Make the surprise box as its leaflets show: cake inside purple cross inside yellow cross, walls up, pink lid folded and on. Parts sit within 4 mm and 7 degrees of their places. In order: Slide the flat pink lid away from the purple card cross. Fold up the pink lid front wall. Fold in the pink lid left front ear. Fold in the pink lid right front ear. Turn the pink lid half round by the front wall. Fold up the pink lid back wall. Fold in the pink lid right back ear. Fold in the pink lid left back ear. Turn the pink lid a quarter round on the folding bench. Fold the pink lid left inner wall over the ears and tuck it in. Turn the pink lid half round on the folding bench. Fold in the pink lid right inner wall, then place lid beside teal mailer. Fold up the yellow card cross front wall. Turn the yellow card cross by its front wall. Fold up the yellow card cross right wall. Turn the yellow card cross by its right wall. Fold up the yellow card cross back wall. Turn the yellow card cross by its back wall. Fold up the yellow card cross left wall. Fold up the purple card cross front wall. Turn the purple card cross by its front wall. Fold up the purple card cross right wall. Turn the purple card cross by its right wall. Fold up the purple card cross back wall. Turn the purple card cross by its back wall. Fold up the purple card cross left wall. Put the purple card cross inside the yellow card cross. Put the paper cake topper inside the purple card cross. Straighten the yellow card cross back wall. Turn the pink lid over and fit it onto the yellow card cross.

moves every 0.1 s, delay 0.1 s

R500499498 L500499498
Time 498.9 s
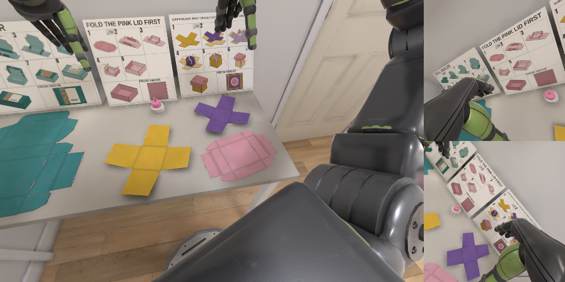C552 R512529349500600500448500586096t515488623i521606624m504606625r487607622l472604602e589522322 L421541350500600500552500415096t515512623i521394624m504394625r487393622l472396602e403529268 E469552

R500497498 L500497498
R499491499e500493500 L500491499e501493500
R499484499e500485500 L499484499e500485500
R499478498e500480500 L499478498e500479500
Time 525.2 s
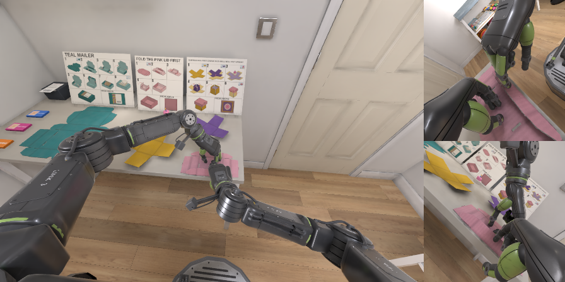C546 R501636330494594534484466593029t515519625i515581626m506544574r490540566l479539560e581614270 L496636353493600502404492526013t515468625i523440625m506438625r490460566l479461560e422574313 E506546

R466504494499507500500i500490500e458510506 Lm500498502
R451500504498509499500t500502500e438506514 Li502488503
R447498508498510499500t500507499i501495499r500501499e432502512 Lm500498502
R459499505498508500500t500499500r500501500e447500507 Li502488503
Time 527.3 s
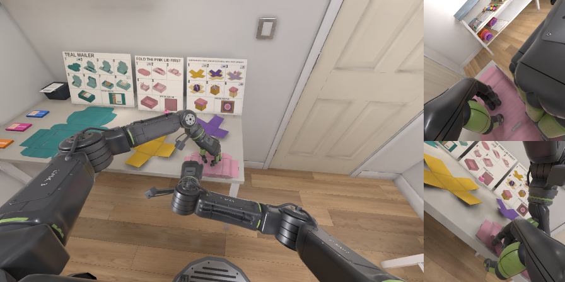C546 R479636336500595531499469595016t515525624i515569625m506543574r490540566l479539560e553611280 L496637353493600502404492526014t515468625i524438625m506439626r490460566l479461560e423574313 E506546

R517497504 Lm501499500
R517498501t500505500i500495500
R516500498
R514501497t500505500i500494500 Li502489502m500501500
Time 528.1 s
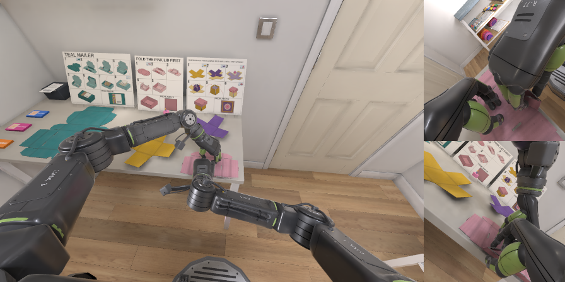C546 R488635337500595531499469595004t516533623i516560624m506543573r490540565l478539559e563611280 L496636353493600502404492526014t515468625i524439625m506439626r490460566l479461560e423574313 E506546

Rt500509497i501492497m500500497r500500497l501501497
Rt500501500i500499500m500500497r500500497
Rt500503500i500497500m500500497l500500498 Li501489502
Rt500504499m500500497r500500497l500500498 Lm500499499
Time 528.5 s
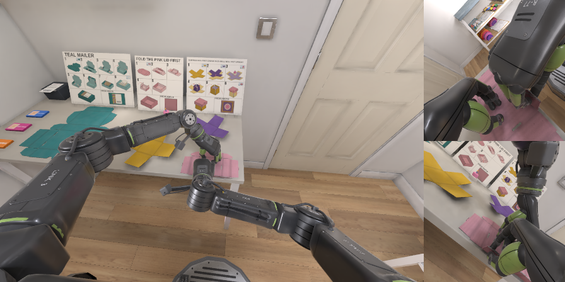C546 R488635337500595531499469595000t516538622i517555623m507544569r491540561l479540555e563611280 L496636353493600502404492526014t515468625i524439625m506439626r490460566l479461560e423574313 E506546

Rt501506499i501495499m500500497l500500498
Rt500503499i500498499m500500499r500500499l500500499
Rt500499500i500500499m500500502r500500502l500500501 Lm500500501
Rt500497500i500503500m500500502r500500502
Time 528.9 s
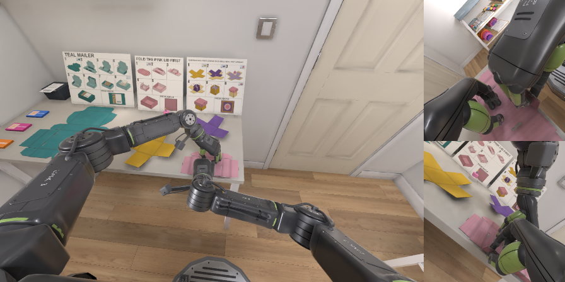C546 R488635337500595531499469595000t516539622i516555623m507544567r491540559l479540553e563611280 L496636353493600502404492526014t515468625i524438625m506438625r490460566l479461560e423574313 E506546

Rt500497500
hold
Li502490503
R497499501t500494501i499507501m500500502r500500502l500500502
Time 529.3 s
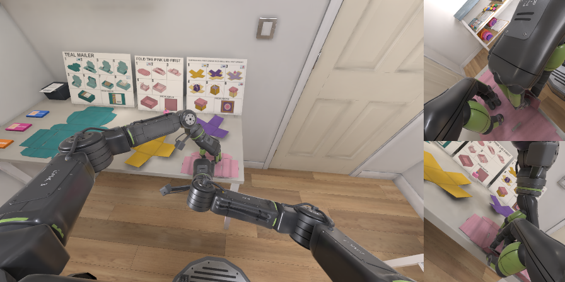C546 R488635337500595531499469595000t516536622i517558623m507544569r491540561l479540555e563611280 L496636353493600502404492526014t515468625i524439625m506439625r490460566l479461560e423574313 E506546

R489498502t500492502i499511502
R482498501t500492502m500500502l500500503
R478500497t499494501i499505501m500500502r499500502e480498503
R482504485m500500502l500500502e484502498
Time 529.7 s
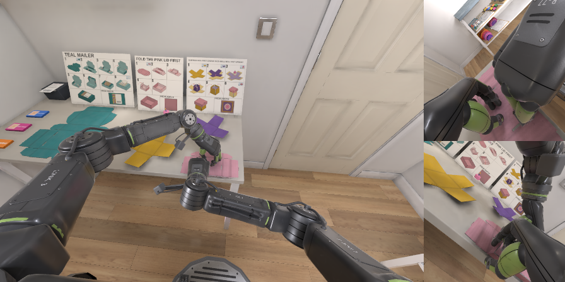C546 R482635337500595531499469595013t515528624i516568625m507544571r491540563l478540557e558611281 L496636353493600502404492526014t515468625i524439626m506439626r490460566l479461560e423574313 E506546

R492509470t500498500m499500502r500500502e495510489
R511510468m499500502r500500502e513512486
R535505481e534506489
R550501494t500499500l501499501e548500491 Li501490502
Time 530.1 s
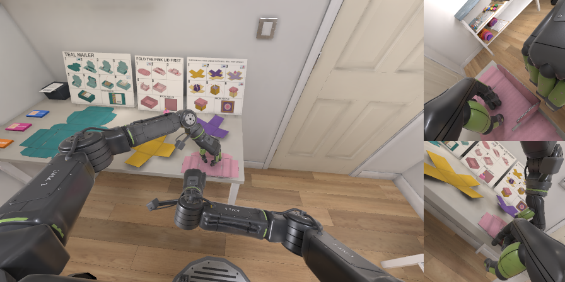C546 R483638327500595531499469595016t515525624i515569625m506544573r490540565l478540559e557613278 L497636353493600502404493526014t515468625i524439626m506439626r490460566l479461560e423574313 E506546

R554500497m500500501e552497489
R554499497e552494487
R553499497e551490485
R541499497e539490487
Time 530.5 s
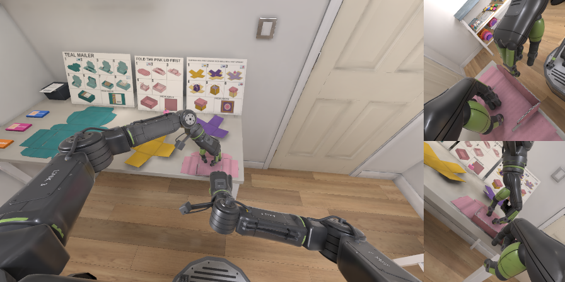C546 R505638325499595531499469595016t515525624i515569625m506543574r490540566l479539560e578612273 L496636353493600502404492526014t515468625i523439626m506439626r490460566l479461560e422574313 E506546

R520499499 Li502489502
hold
Li502489502
hold
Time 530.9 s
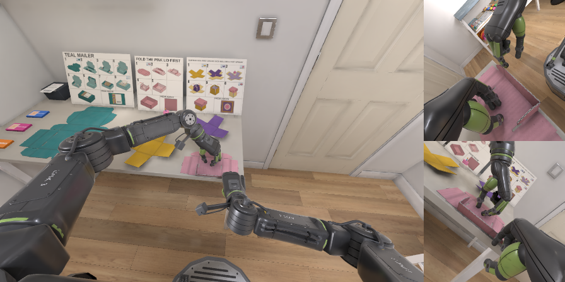C546 R513638325499595531499469595017t515525624i515569625m506543574r490540566l479539560e589610269 L496636353493600502404492526013t515468625i524439625m506439626r490460566l479461560e422574313 E506546

hold
R504497506
R507495513
R504493517 Lm500500499
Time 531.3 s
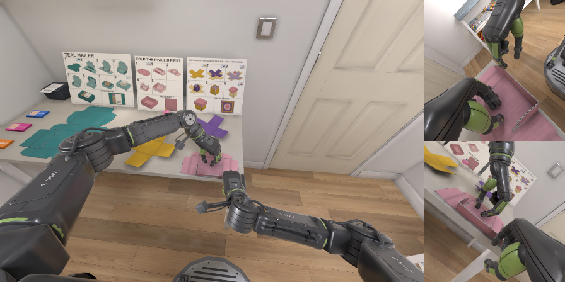C546 R514638326500595531499469595016t515525624i515569625m506543574r490540566l479539560e589609270 L496636353493600502404492526014t515468625i524439625m506439625r490460566l479461560e422574313 E506546

R498492517
R491493514
R488495511 Lm500500501
R485496507 Lm500500501
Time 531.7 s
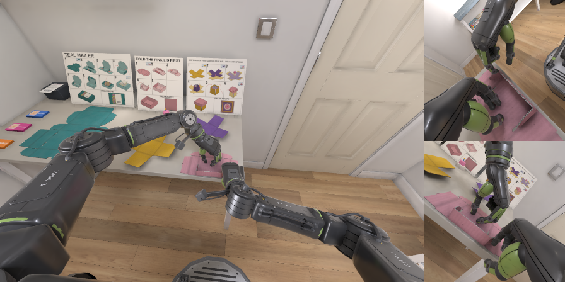C546 R512635333500595531499469595016t515525624i515568625m506543574r490540566l479539560e587608273 L496636353493600502404492526013t515468625i524439625m506439625r490460566l479461560e422574313 E506546

R484498504t500504500i500495500e485500509 Li501489502
R482501501e484501508
R483502501t500504500i500497500
R490501500t500503501i500501500
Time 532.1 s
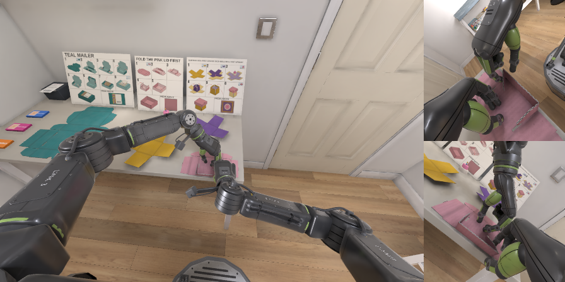C546 R505635335499595531499469595011t515528624i515565626m506543574r490540566l479539560e581608277 L496637353493600502404492526014t515468625i524439625m506439625r490460566l479461560e422574313 E506546

R497500499t500503501i500502500
Rt500504500
Rt500506500
Rt500506500 Li502489503m500499500
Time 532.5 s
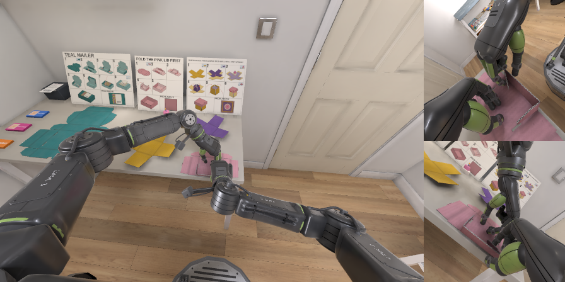C546 R503635335500595531499469595009t515532625i515567626m506544574r490540566l479539560e578609278 L496637353493600502404492526014t515468625i524439625m506439625r490460566l479461560e422574313 E506546

Rt500505500
Rt500506500
Rt500505500
Rt500505500 Li502490503
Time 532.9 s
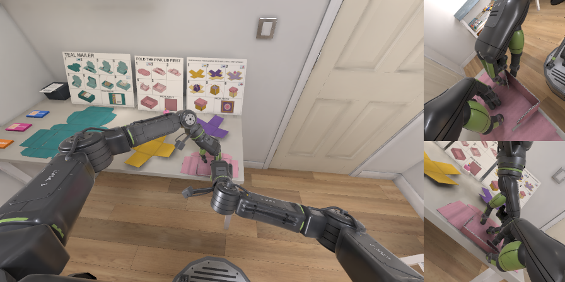C546 R503635335500595531499469595002t515539625i515567626m506544574r490540566l479539560e578609277 L496636353493600502404492526014t515468625i524439625m506438625r490460566l479461560e422574313 E506546

Rt500505498i500494499
Rt501510496i502487497m500500497r500501498l500500498
Rt501516493i502482495r500500497 Lm500501500
Ri502486495m500500497l501500497
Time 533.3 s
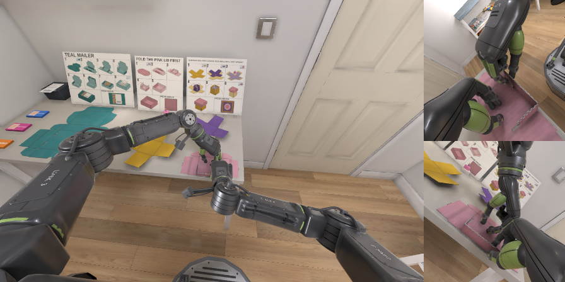C546 R504636335500595531499469595000t516544623i516561625m506544573r490540565l479539559e578609277 L496636353493600502404492526014t515468625i524439626m506438625r490460566l479461560e422574313 E506546

Rt501514494i502487495m500500497r500500497 Li501489502
Rm500500497r500500497l501501497
Rt501510496i502490497r500500498l500500498
Rt500503499i500497499m500500501r500500501l500500501
Rt500499500i500501500m500500502
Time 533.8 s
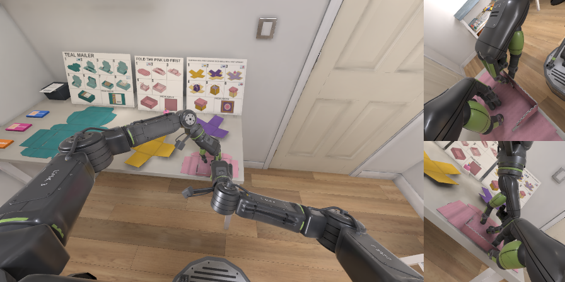C546 R504636335500595531499469595000t516544623i516560624m506544569r490540561l479539555e578609277 L496636353493600502404492526013t515468625i524439626m506439625r490460566l479461560e422574313 E506546

Rt500497500i500503500
Rt500495500i500505500r500500501
Rt499485500i499509500m500500502r500500502l500500502 Li502489502
Rt499487501i499507501m500500502
Rm500500502r500500502
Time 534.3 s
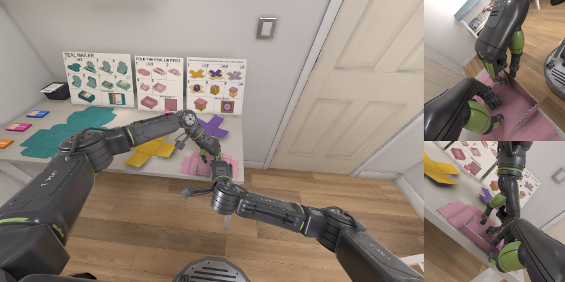C546 R504635335500595531499469595002t515538624i516566625m506544571r490540563l479539557e578609278 L496636353493600502404492526013t515468625i524439626m506439625r490460566l479461560e422574313 E506546

R502499500t500493500i500505500m500500502r500500502l500500501
R510498499t500496500l500500501
R519497498i500503500 L499504498
R524499494 L499484498e496489502
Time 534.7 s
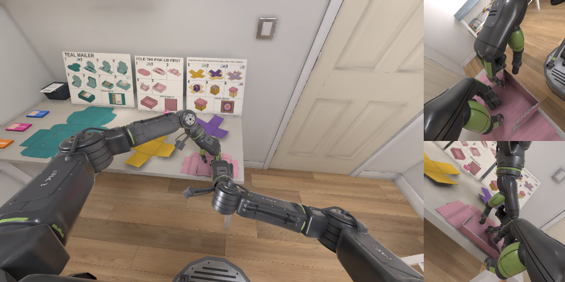C546 R505635335500595531499469595017t515526624i515573625m506544574r490540566l479539559e580609277 L496636353493600502404492526014t515468625i524439625m506439625r490460566l479461560e423574313 E506546

R522502489t500499500i499499500 L499465497501503501500t500501500i501489502m500498500e494480504
R510508476i500496500 L500469490504516502500i499502499e499482504
R501513465501499500500i500495500 L500487480506529504500t500502500i499507498m500498500
R511507467509496501500e523502476 L500498477506536505500i499507498
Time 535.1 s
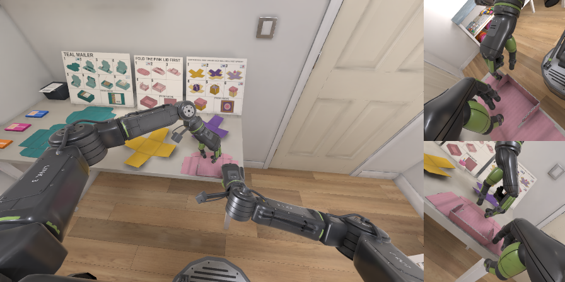C546 R513637329499595531499469595018t515525624i515573625m506544574r490540566l479539559e587609271 L495627351491599505407490535020t515468625i525429627m506438625r490460566l479461560e420568313 E506546

R528498476517493502500 L499500478507537505500t500502500m500498500
R536493480520491502500 L499500478507536505500t500502500
R534493481519491502500 L499500478507536505500t500503500i500499500m500498500e509493504
R520495488512494501500 L498501478507537505500t500502500
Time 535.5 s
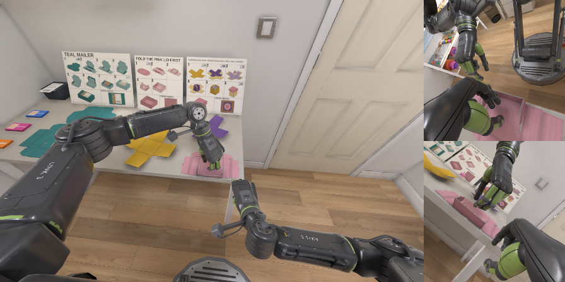C546 R522637318494587549491450586017t515525624i515570625m506544574r490540566l479539559e603606258 L495627342491597521439478576019t515470625i524436625m506436625r490460566l479461560e424566315 E506546

L497500479507536505500t500502500i500498500m500498500
R499499500 L496501479507536505500m500498500
R499500500500500500500 L496500481506534505500
L498500488503521503500
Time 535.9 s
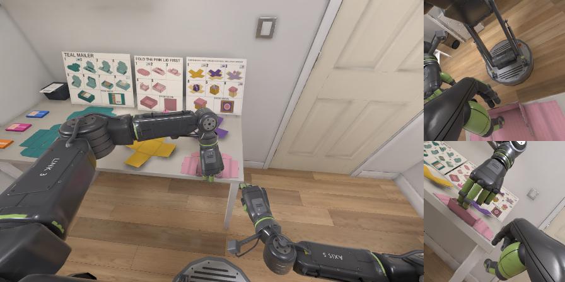C546 R527636316491581558487441580017t515525624i515569625m506544574r490540566l479539559e609602252 L494627334499594535490465593024t515473625i524434625m506434625r490460566l479461560e427564316 E506546

L500499495501507501500
hold
hold
hold
